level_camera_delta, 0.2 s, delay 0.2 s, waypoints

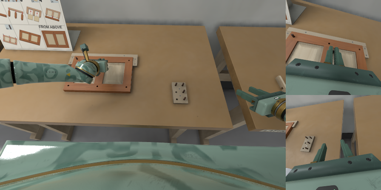R 406 462 260, -20 58 79, 97 1 24, 46. L -214 534 482, 4 58 82, 100 0 -5, 7. Base. Camera 1468, 0 88 47, 100 0 0

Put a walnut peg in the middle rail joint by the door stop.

R500499499500499500500 L484501506500497500493
